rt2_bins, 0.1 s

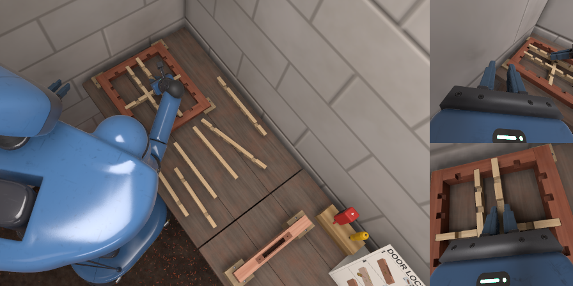R 575 -152 49, 49 51 -71, 72 -69 0, 15. L 425 179 147, 90 -22 -36, -24 -97 0, 28. Base. Camera -199 -420 1482, 35 -3 -94, 16 -98 9

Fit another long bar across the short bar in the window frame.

0 128 128 126 128 128 128 255 128 128 128 128 128 128 180 128 128 128
